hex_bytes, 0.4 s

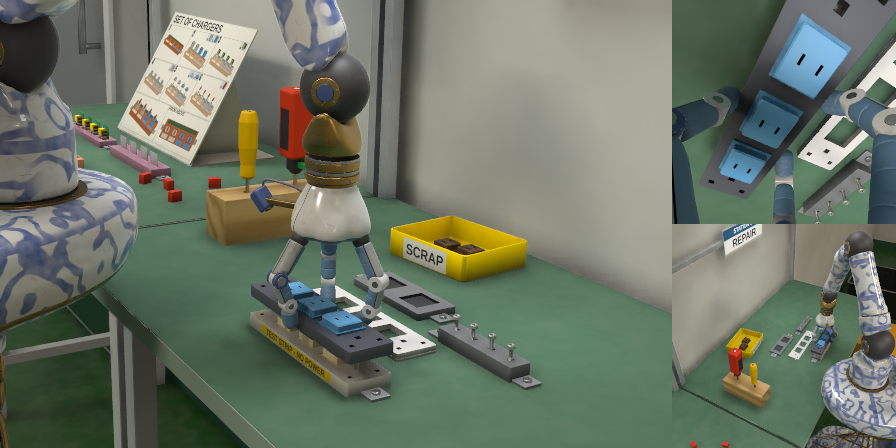R 2 414 1059, -1 100 2, 86 0 52, 68, tips 0 -46 147, 34 21 146, -35 21 146. Base. Camera 467, 1 28 96, 100 -3 0

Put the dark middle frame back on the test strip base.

8017FE8597F27F47FC9F4800800800800800800800800800800800800
